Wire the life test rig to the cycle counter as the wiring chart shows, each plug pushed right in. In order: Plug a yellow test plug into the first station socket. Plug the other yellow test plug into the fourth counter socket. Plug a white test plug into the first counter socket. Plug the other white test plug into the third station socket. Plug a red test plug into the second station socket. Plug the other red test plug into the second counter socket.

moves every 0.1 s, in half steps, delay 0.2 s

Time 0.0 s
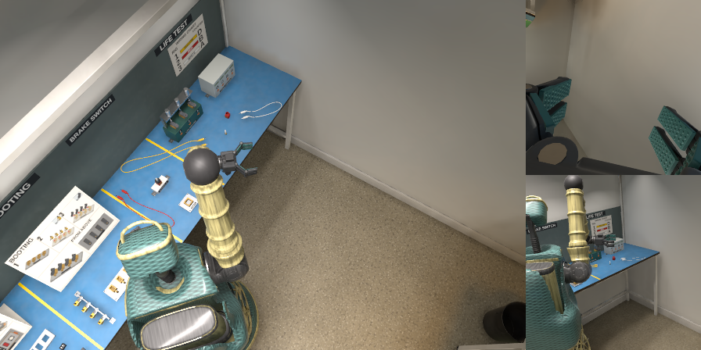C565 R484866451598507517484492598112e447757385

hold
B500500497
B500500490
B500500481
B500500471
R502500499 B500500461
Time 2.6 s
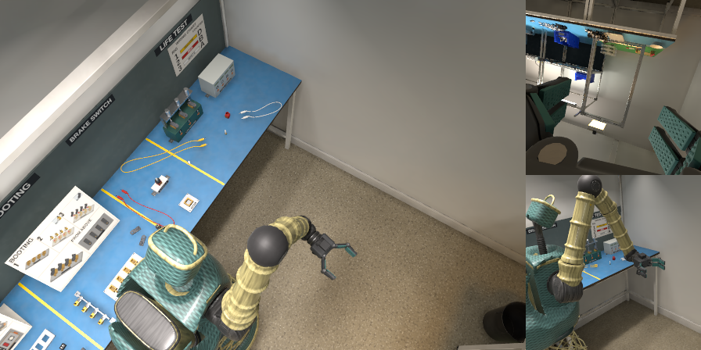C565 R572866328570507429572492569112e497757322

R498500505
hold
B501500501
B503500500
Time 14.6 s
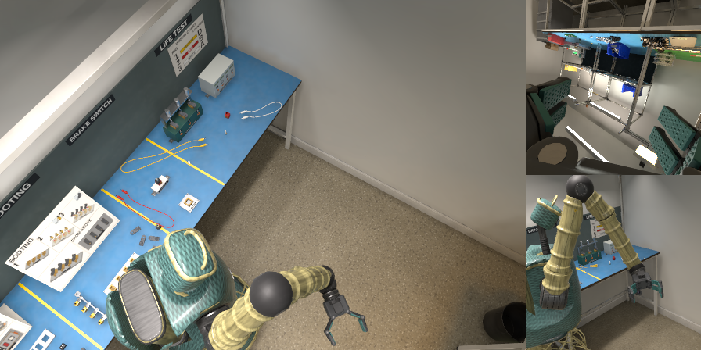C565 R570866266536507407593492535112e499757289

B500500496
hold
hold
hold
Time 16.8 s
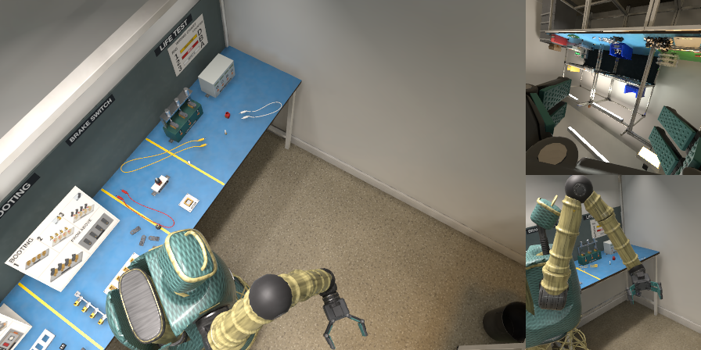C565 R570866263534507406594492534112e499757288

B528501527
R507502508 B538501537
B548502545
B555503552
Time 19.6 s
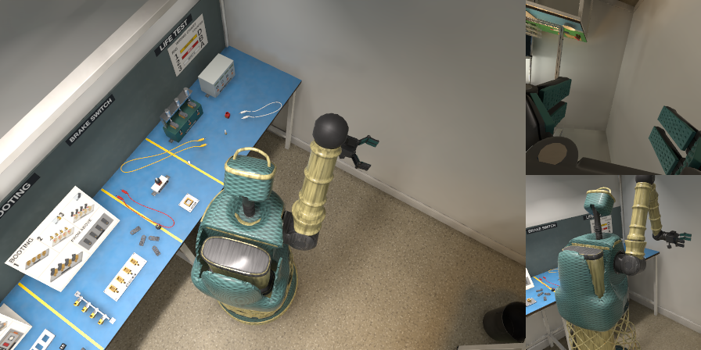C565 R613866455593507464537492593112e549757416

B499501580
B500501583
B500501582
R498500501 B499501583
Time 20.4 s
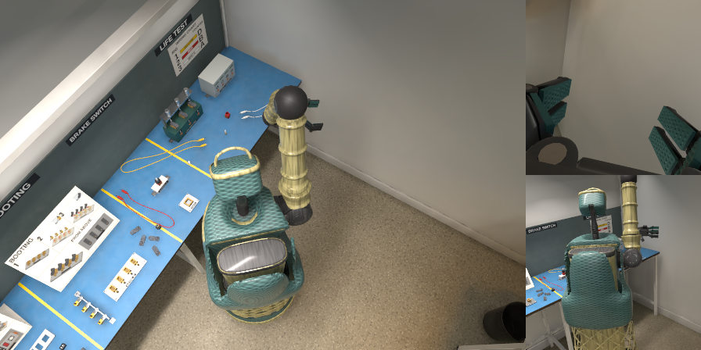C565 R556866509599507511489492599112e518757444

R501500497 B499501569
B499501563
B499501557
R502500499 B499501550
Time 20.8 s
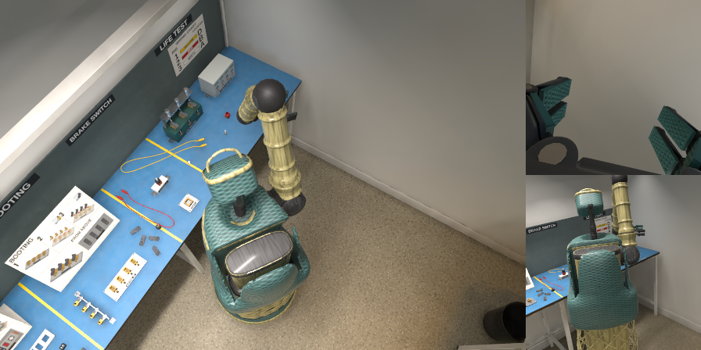C565 R525866523595507532469492595112e500757452

B499501543
B500501534
R502498499 B500501525
B499501516
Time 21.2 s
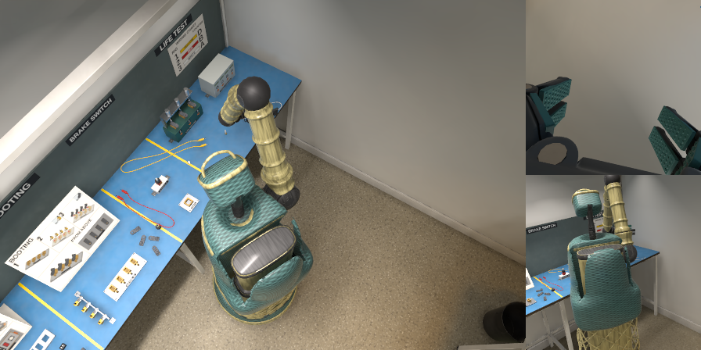C565 R502866528589507545455492589112e487757454

R504500499 B499501508
hold
hold
B500500500
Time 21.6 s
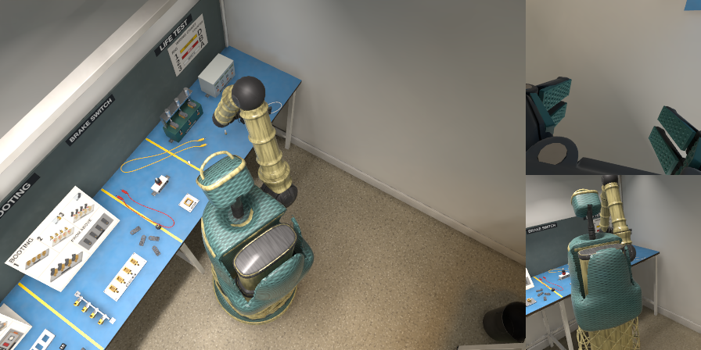C565 R496866529587507549452492587112e483757455

R500504500
R499514498e500514500
R499526498e501528497
R500538500e501540497
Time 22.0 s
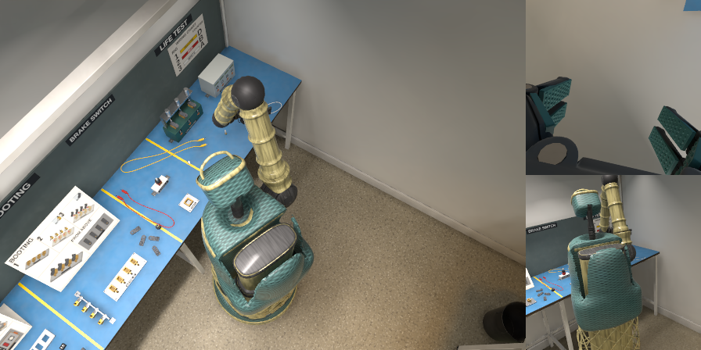C565 R495866529587507549451492587112e482757455

R500546500e497544503
R500552500e492548507
R500548500e495546504
R500542500e500542500
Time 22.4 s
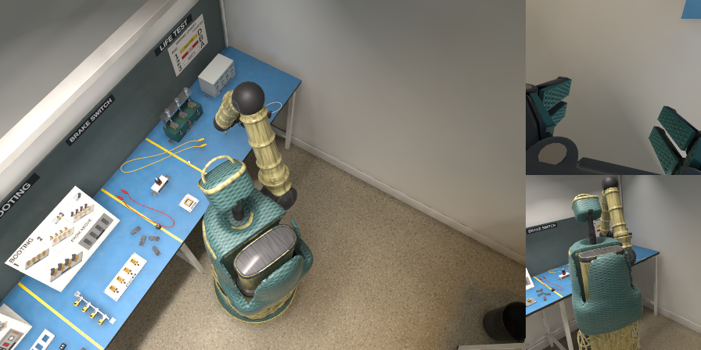C565 R496876529587507549452492587112e482765455

R499540498e500542500
R499540498e500540500
R500538500e502540499
R500538500e502540499
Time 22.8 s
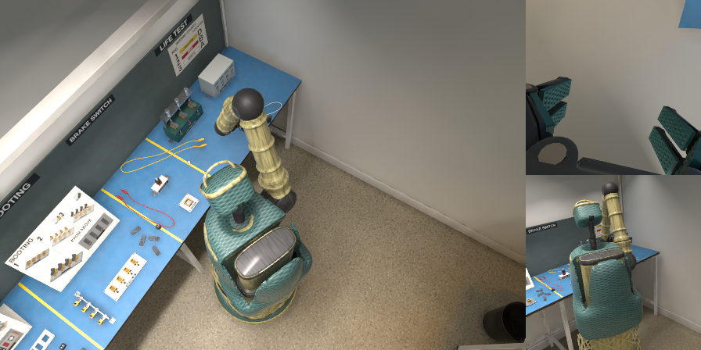C565 R496885529587507549451492587112e481774456

R499538498e500540500
R499540498e500540500
R500540500e500540500
R500538500e502540499
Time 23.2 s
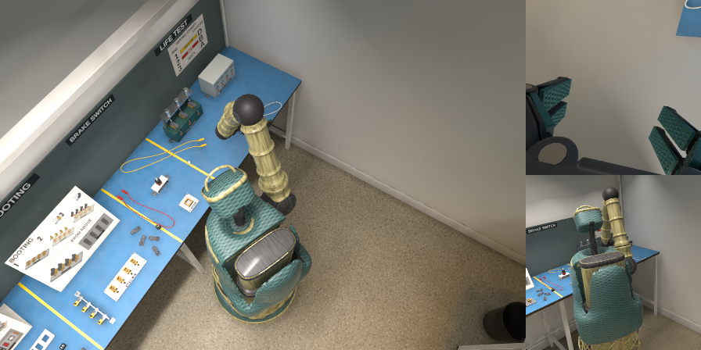C565 R495894529587507549451492587112e481783456

R500538500e500540500
R499538498e501540497
R497530499e507538491
R500516500e509526490
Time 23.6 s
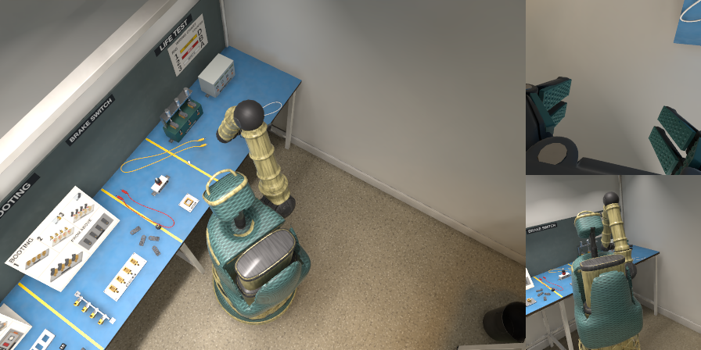C565 R496903529587507549452492587112e481792456

hold
hold
hold
hold
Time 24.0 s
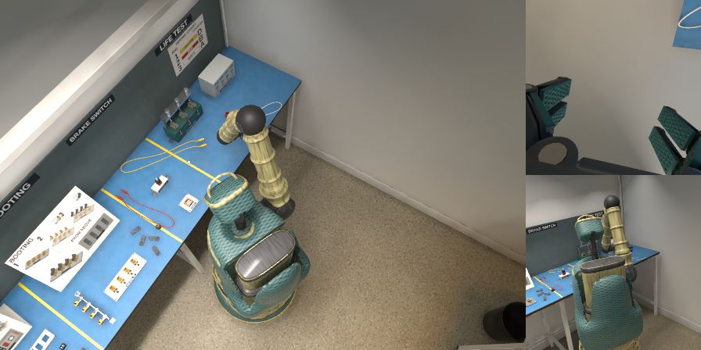C565 R496905529587507549452492587112e483797454

hold
R489508510507500512500
R477516523514500527500
R472518529518500532500e525500516
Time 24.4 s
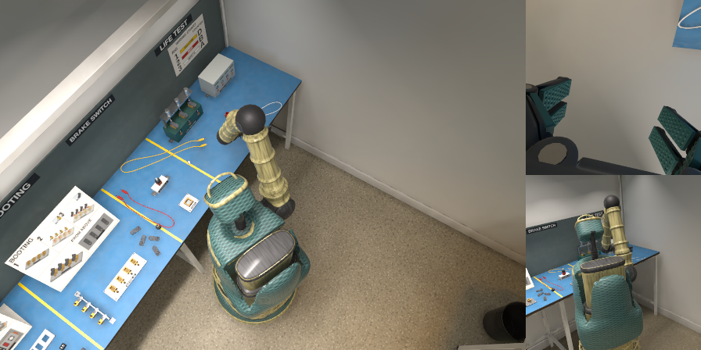C565 R495906529587508549452492587112e483797455

R472516529521498533500e527500516
R470514528521498533500e526500512
R469512526519500534500e525500510
R469510526519500534500e522498509
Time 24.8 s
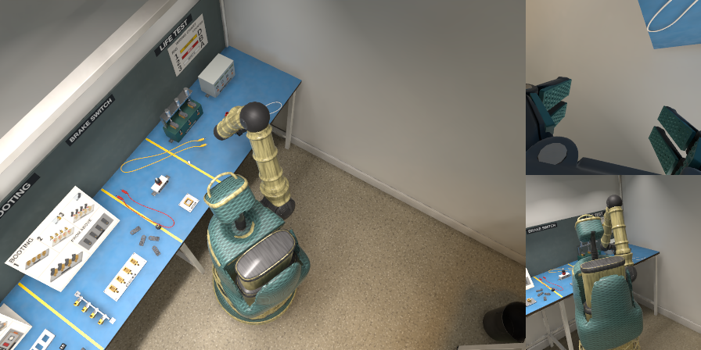C565 R489909536583521552456468584112e487797458

R469506526521502533500e522498509
R468506522521502533500e520500508
R468504522521502533500e519500506
R469502520520502531500e518500504
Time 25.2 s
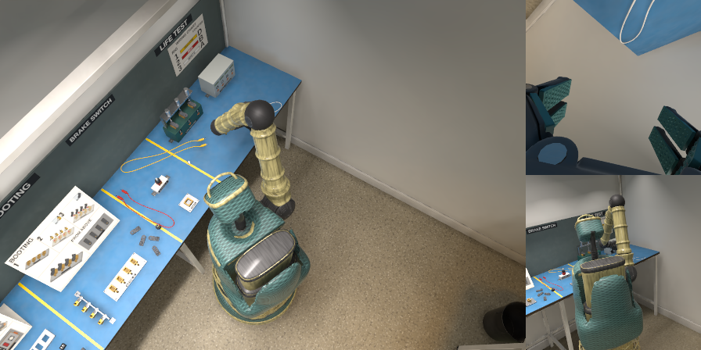C565 R483911541577533554468446578112e491797460

R469500520520504531500e518500504
R469498520521506533500e518500502
R470498517521506533500e517498500
R471496513521506533500e515498499
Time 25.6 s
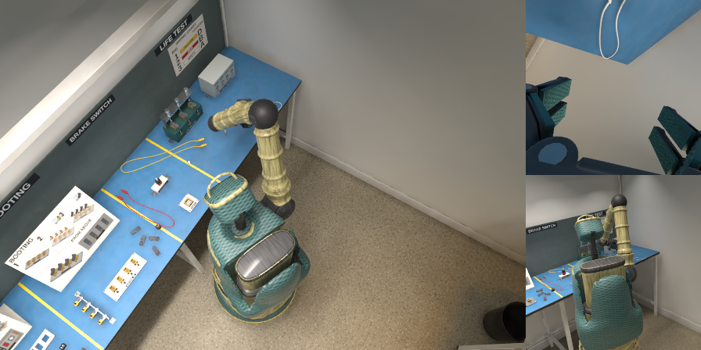C565 R476912546570542558485429569112e495797461

R473496512520508531500e515498499
R474496510520508531500e515498499
R476496509520510531500e514498497
R477494506520512531500e511496496
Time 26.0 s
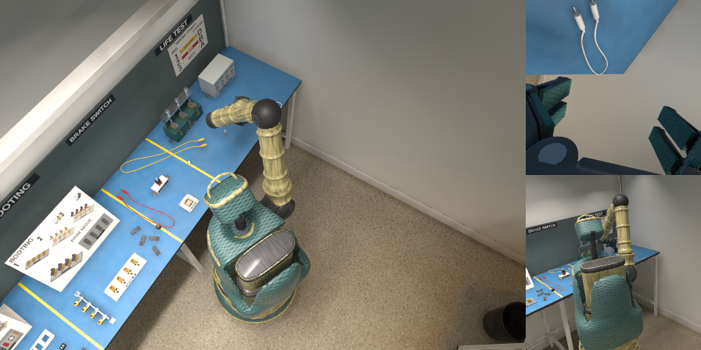C565 R470911549562549561507418557112e498797461

R476494505520512531500e509496495
R477494502520512531500e510496492
R480494499518514532495
R482494498517516530500
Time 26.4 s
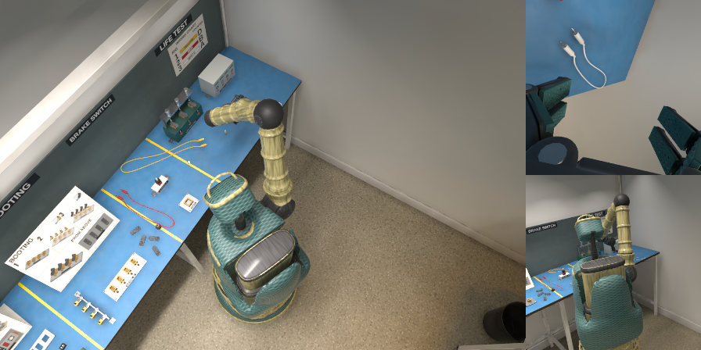C565 R464910550556553564532415543112e500796460

R482496496517516530489
R482498492517516530500
R486498490515518531492e506496493
R486500490515520529500e505498496
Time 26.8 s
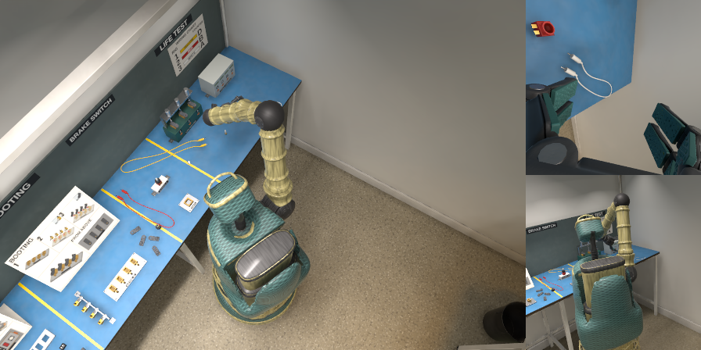C565 R460909550551557565555421527101e501795458

R485502488515520529492e502498493
R484504485515520529500
R485504482513520529491
R485506482512522527500
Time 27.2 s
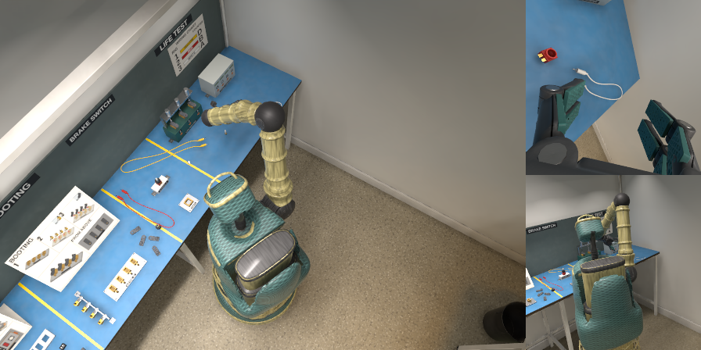C565 R457909547547560564574433508085e501795456

R483508483512524527492
R480510480510524528500e493498494
R477510479508524529492e499500498
R478514480508524529500e495500498
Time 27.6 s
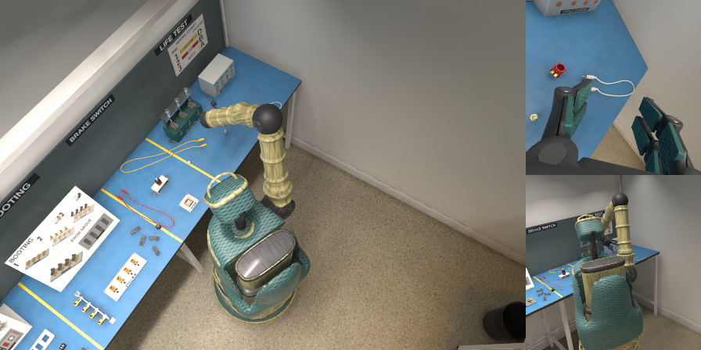C565 R454911543545564562586451489069e499794453

R475516479507524530492
R473518478504524528500
R470518477502526529495
R467522480500526530500e493504511
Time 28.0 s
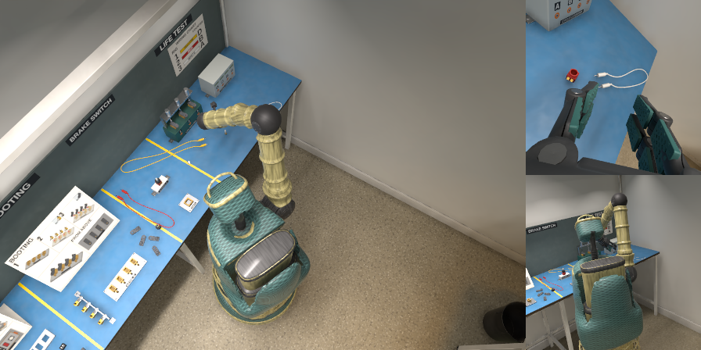C565 R449914539541570558591471470053e498794452

R465522481500526528500e495506517
R463524481495526527500
R461526480493526528500
R459526481491526527500
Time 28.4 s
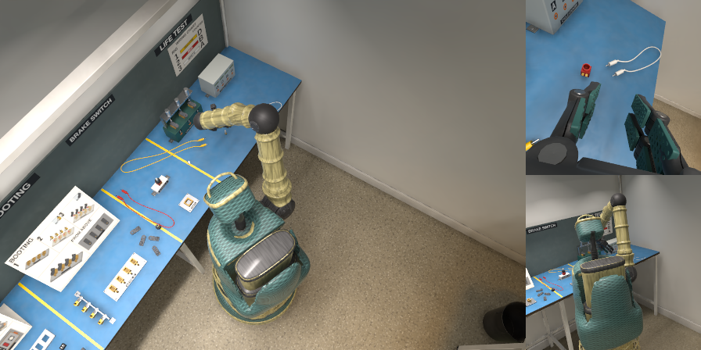C565 R441919534536578551587490453048e496794454

R458526484491526527500e502512535
R457526486488526526500e507514542
R457526486486526524500e507516542
R455524487486526524500e506518545
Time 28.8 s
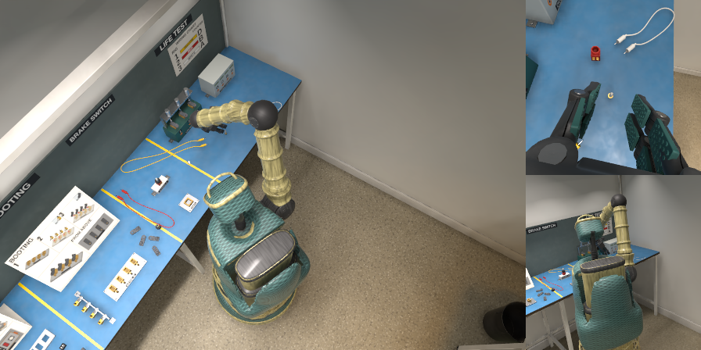C565 R432924531528588539577504436048e495796459

R453524489484526525500e509520548
R452522492483526523500e508522550
R452522492482526521500e509526554
R453522494480526522500e509528554
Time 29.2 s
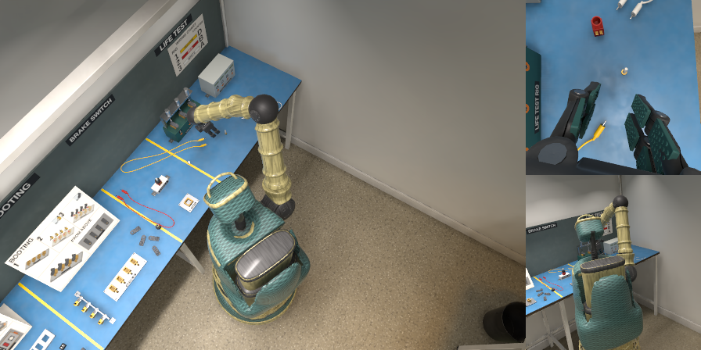C565 R422929528518596523562508422048e495800468

R452520496480526522500e509530554
R455518499480524520500
R461516499483522517500
R477508500489512510500
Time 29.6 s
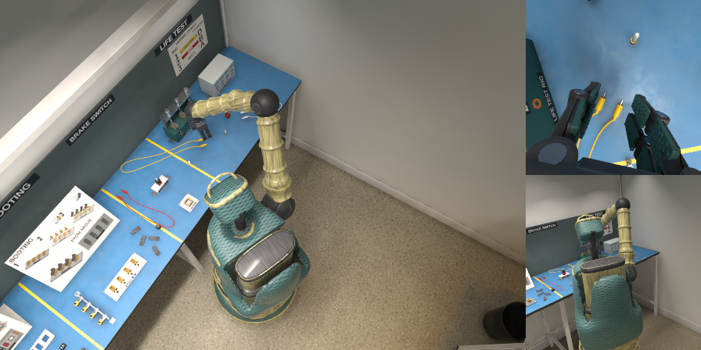C565 R412934527506600507544504410048e497806480

R490502497
hold
hold
R489512500500500500478
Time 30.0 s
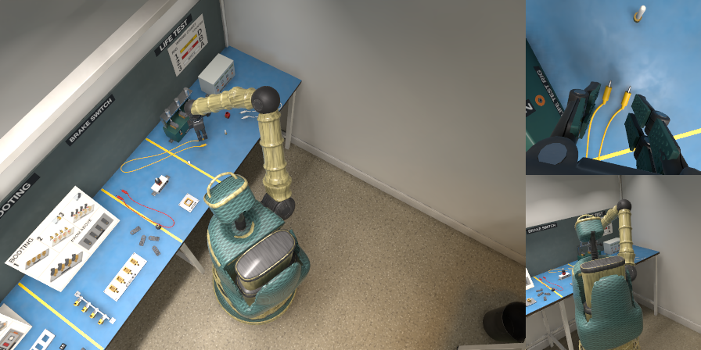C565 R408936527500600500537500407048e498810486

R478526499
R472542500e461516516
R472548500e460520519
R482544498e467518514
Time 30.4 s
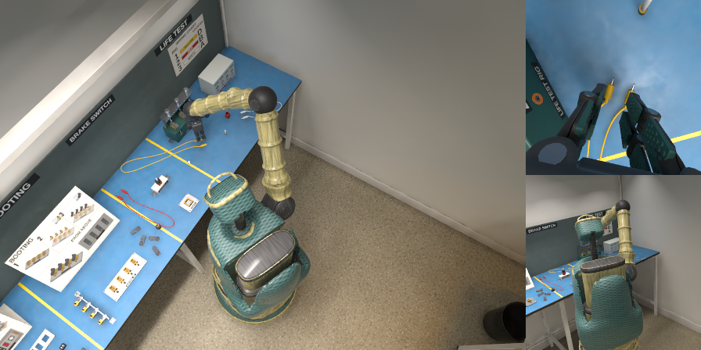C565 R405939527500600500537500407026e495811487

R491532499e480512509
R497516499e491506505
Re497502503
hold
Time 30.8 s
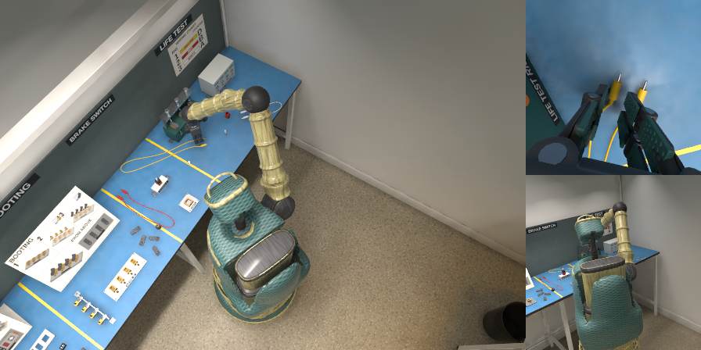C565 R401948527500600500537500407026e488814490

hold
R501512502500498500497
R501524504500498500497
R501526502
R500518500
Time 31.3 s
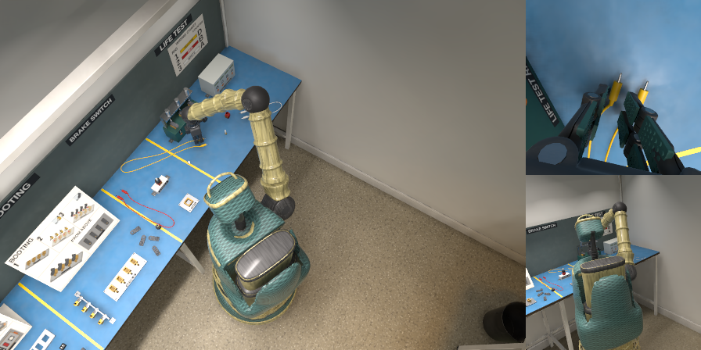C565 R401949527500600500537500407024e487815491

R501512497
R501512497500500500477
R501510497
hold
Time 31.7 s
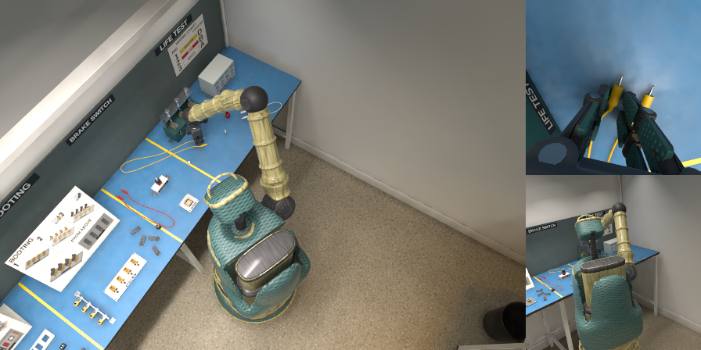C565 R401952528499600500538501407023e485816492

R502510495499498496500
hold
hold
R502484495e509496497
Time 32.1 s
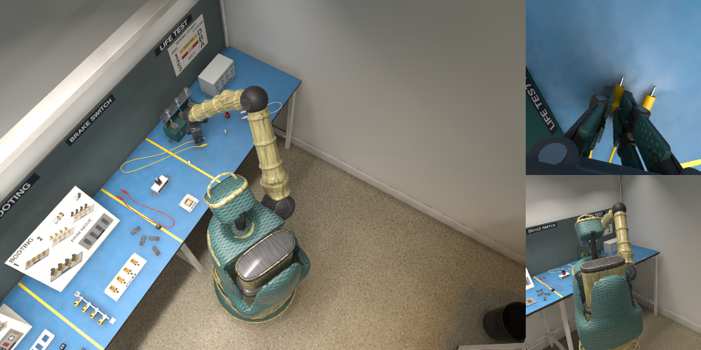C565 R401952528498600501537501407012e486816492

R502460495499496496500e521490492
R499458496499484498500e527494499
R499474498500470500500e528502513
R501488502500462500500e527510520
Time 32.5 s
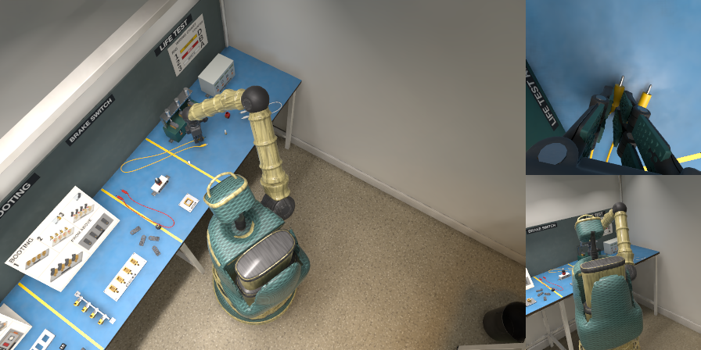C565 R402948527500600500539500408012e488815491

R498490501500460500500e525512523
R499490498500462500500
R499490498500462500500
R500492500500462500500
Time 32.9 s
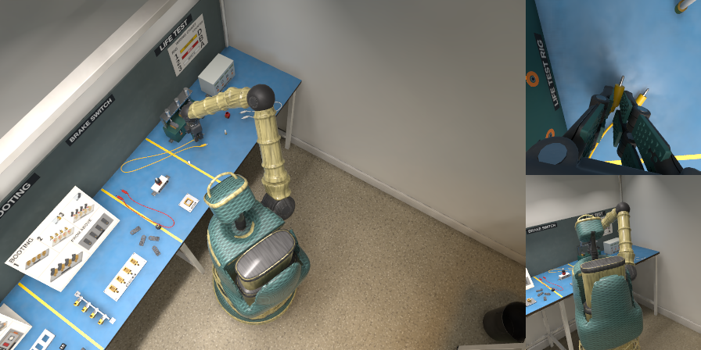C565 R402944527500600500561500421012e493816494

R498492501500462500500
R498492501498462501500e524518525
R500492500498462501500e525520527
R501492497500460500500e521518522
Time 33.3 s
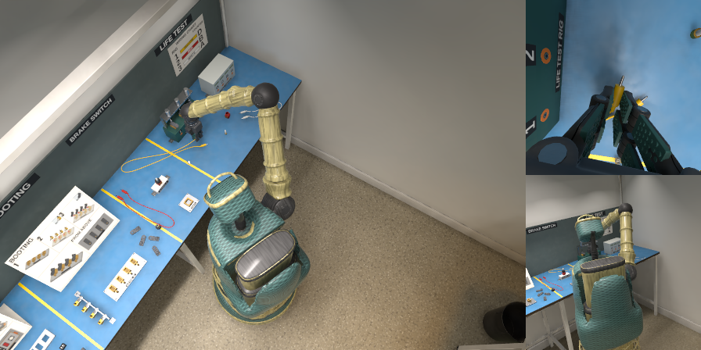C565 R401942527500600501581501441012e498819498

R499490498500460500500e518516519
R499490496500462500500e517516517
R497492499500462500500e515516518
R499492498500462500500e515516518
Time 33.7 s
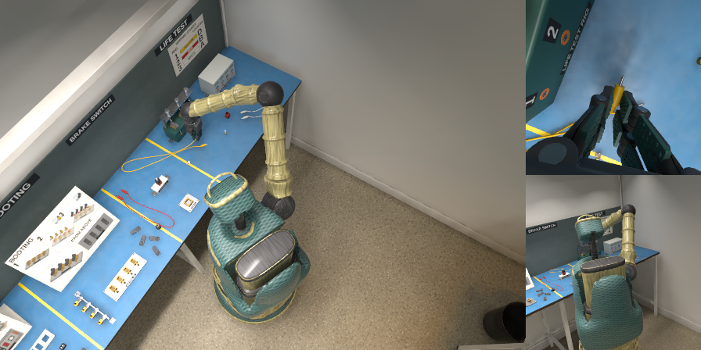C565 R402940527500600500594500467012e503822503

R499492496500462500500e515516518
R499492496499462498500e513516517
R499492496500462500500e512516515
R496494495500462500500e512514515
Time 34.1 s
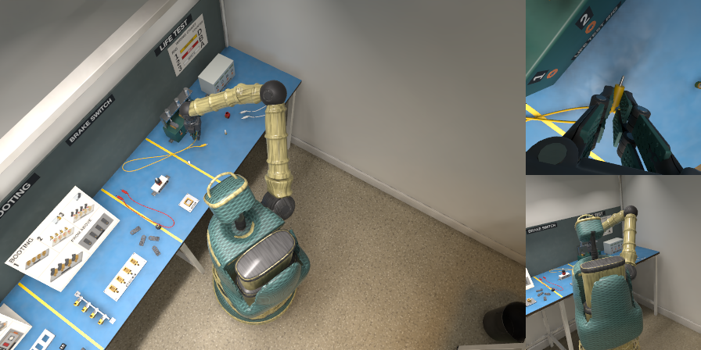C565 R401938527500600500600500495012e506826506

R497494492500462500500
R497496492500462500500
R497498491500462500500
R497498491500462500500e509520518
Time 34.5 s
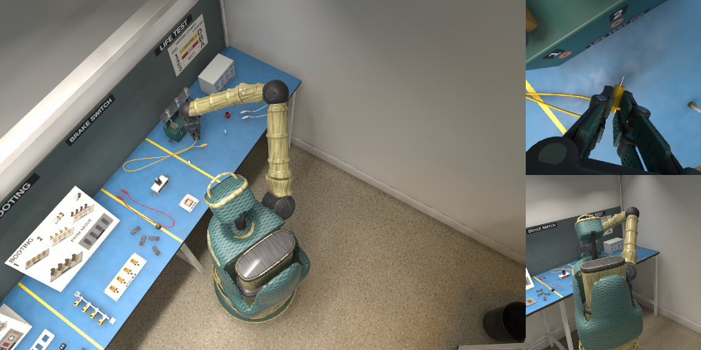C565 R401937526500600501597500524012e509829510

R497500492500462500500
R495502493498462501500
R495500491497462499500
R495500491500462500500
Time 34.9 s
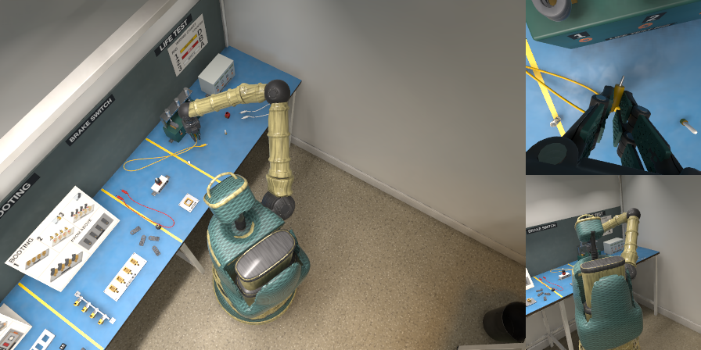C565 R400937524500600501586500551012e510832513

R497502492500462500500e506520515
R495506493500462500500e504524518
R492510496500464500500
R481516505500476500500
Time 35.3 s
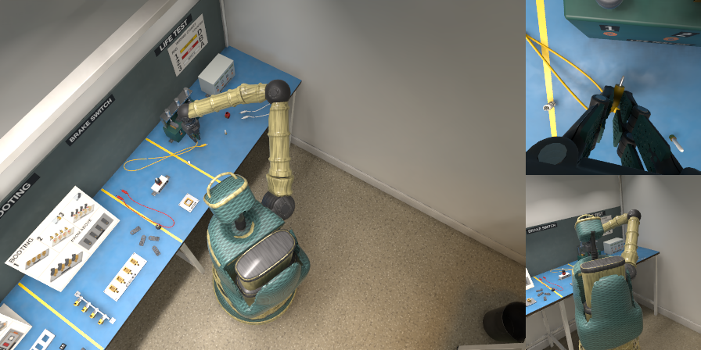C565 R399937522500600500568500573012e511836516

R473520512500490500500
R479516512
hold
hold
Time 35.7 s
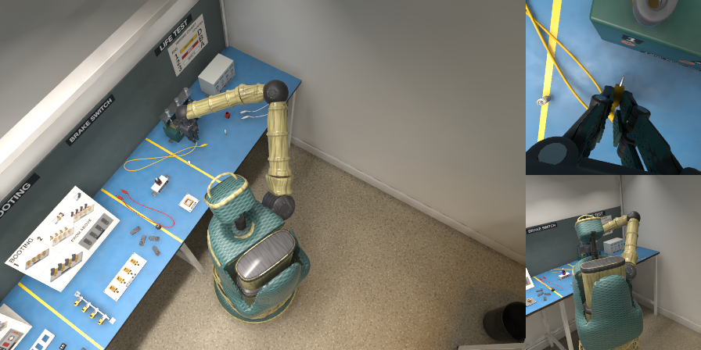C565 R396940524500600500554500584012e508839518

hold
hold
R484504504
R469506507
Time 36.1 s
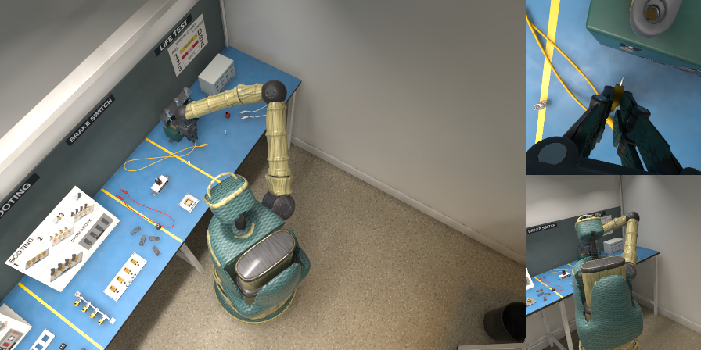C565 R395941524500600500554500584012e507840519

R464508511
R470504511e472510506
R478500510e481510507
R483500511e484506504
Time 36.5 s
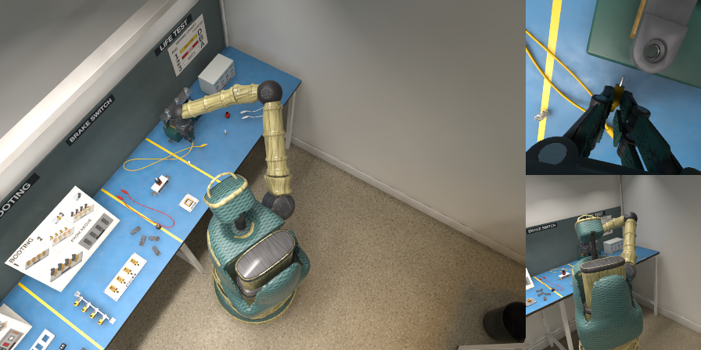C565 R390942526500600500554500584012e501841519

Re492504501
R492502503
hold
R497500499500500500500
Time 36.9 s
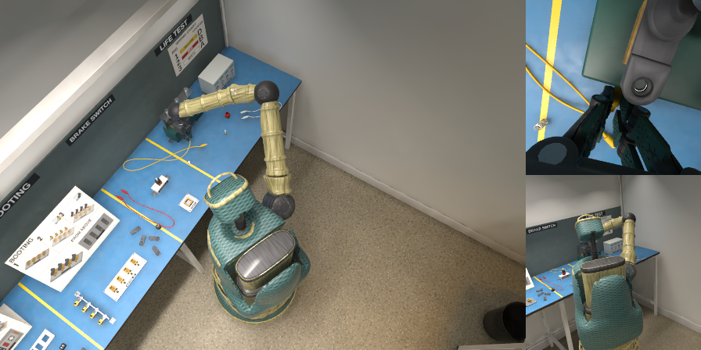C565 R387942528500600500554500584012e498842520

hold
R492500503
R486500507
R481500511
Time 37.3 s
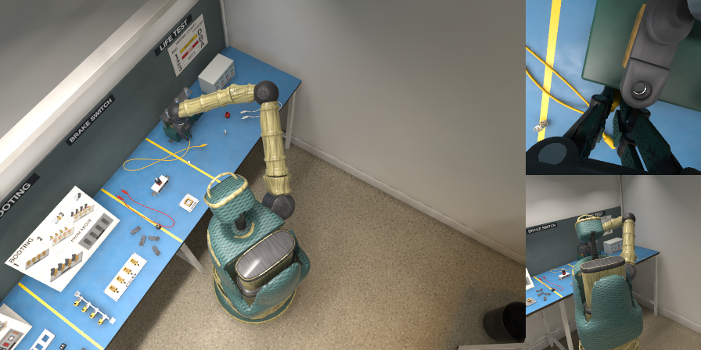C565 R386942528500600501555499584012e498842520

R481502511
R484502508
hold
hold
